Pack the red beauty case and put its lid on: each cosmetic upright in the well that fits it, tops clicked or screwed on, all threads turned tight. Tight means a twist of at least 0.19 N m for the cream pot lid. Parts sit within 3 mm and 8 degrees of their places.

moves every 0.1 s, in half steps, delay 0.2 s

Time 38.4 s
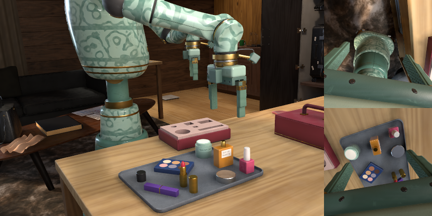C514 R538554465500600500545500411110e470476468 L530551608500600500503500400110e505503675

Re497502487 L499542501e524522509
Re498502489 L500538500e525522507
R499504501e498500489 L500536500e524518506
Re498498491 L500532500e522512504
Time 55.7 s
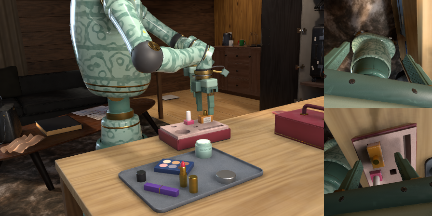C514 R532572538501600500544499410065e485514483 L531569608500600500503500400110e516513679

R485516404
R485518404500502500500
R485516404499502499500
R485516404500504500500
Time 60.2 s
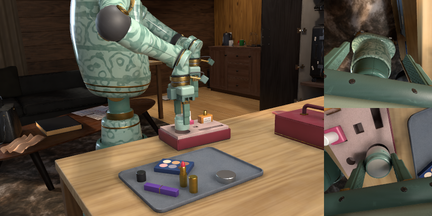C514 R510574514500600500539499408051e465491466 L531569608500600500503500400110e516513679

R500512500
R500516500
R499518499
hold
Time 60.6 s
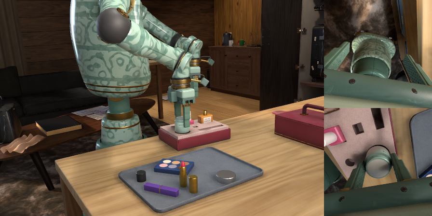C514 R510577514500600500540500408051e465492466 L531569608500600500503500400110e516513679

R499504501
hold
hold
R500510500
R500518500
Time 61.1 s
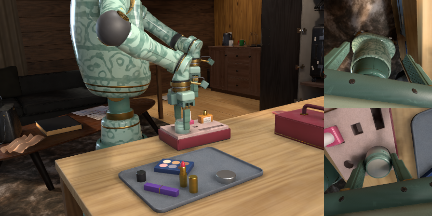C514 R509579514500600500540500408051e465494467 L531569608500600500503500400110e516513679

R500518500
R500514500
hold
hold
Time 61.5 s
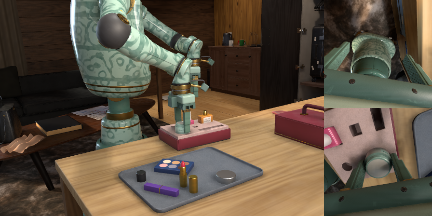C514 R509582514500600500540500408051e465496467 L531569608500600500503500400110e516513679

hold
R500504500500500500514
hold
hold
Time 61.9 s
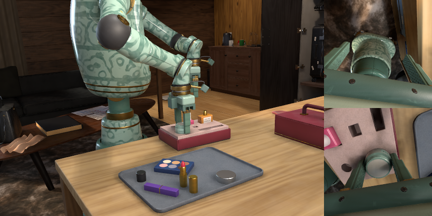C514 R509582514500600500540500408053e465496468 L531569608500600500503500400110e516513679

hold
Re487504501
Re476516506
Re468526509
Re462534515
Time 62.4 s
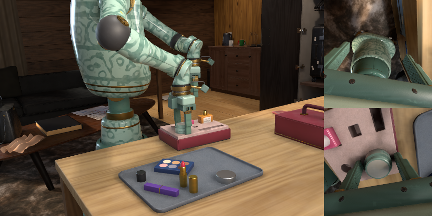C514 R510582514500600500540500408065e463497468 L531569608500600500503500400110e516513679

Re462538520
Re460542527
Re460546533
Re456550541
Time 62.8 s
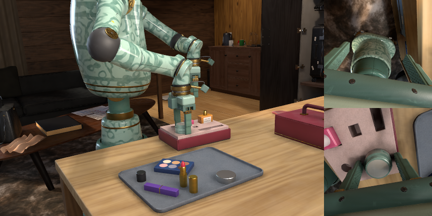C514 R509582514500600501540501408065e456506472 L531569608500600500503500400110e516513679

R499490499499502499500e466534530
R497460497e487496498
R494448481502506496500e485462474
R486464451505516488500e449446476
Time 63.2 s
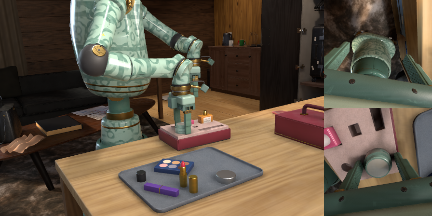C514 R509581514500600501539500408065e447515480 L531569608500600500503500400110e516513679

R479484428507524483500e415456495
R477500416506528479500
R477508414504528478500
R477510411503528479500e416504553
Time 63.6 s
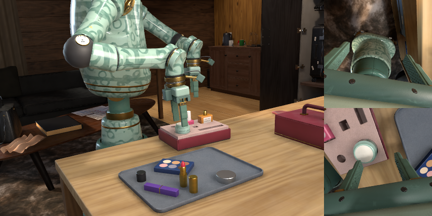C514 R507573505508600503529501404065e436508477 L531569608500600500503500400110e516513679

R477512411500528479500e431514558
R476514412499528477500e443510553
R476512412499528477500e456508547
R476510412499528477500e466508540
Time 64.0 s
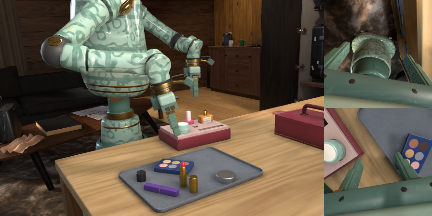C514 R503574488523597503511501401065e418508487 L531569608500600500503500400110e516513679

R477512411497530479500e477510534
R477512411496530477500e487514530
R477510411496528477500e491516526
R476510409494528478500
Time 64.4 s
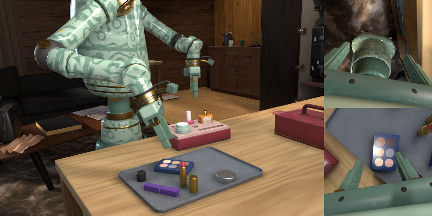C514 R496576465540592495487500401065e410511496 L530569608500600500503500400110e516513679

R477510408491528478500
R477512408490528480500
R478526421491526481500
R486548445494520487500
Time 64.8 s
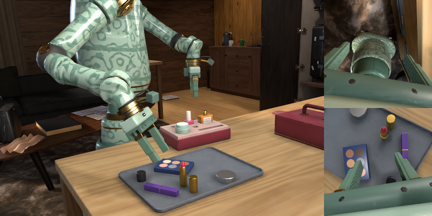C514 R491577445552584482466500406065e410514501 L531569608500600500503500400110e517513679

R492550467496512493500e521518500
R499530487e509504498
hold
hold
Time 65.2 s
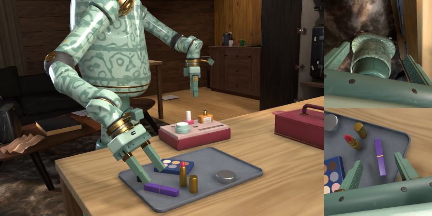C514 R487585432556577470453500412065e415520502 L531569608500600500503500400110e517513679

hold
hold
R500502500500500500463
hold
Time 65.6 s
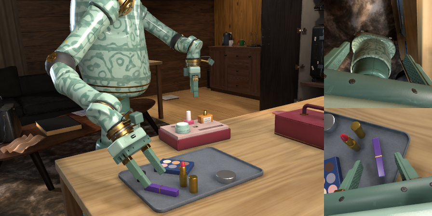C514 R488586432556577470453500412065e415520502 L531569608500600500503500400110e516513679

hold
hold
R500504500
R501516499499502499500
R500528497
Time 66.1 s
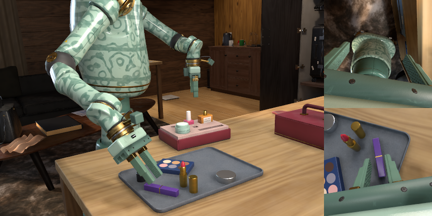C514 R488586432556577470453500412028e415520502 L531569608500600500503500400110e516513679

R500530497
R501526499500502500500
R500516500
hold
